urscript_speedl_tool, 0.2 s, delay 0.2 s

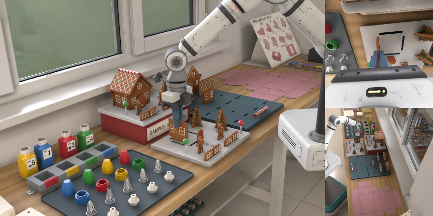R 33 543 1243, 1 100 0, 63 -1 78, 6. Base. Camera 639, -1 36 93, 100 4 0

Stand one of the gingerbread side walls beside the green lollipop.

speedl(in_tool([0.000, -0.001, 0.022, 0.00, 0.00, 0.00]), a=5)
rq_move(240)
set_base([0.000, 0.000, 0.00])
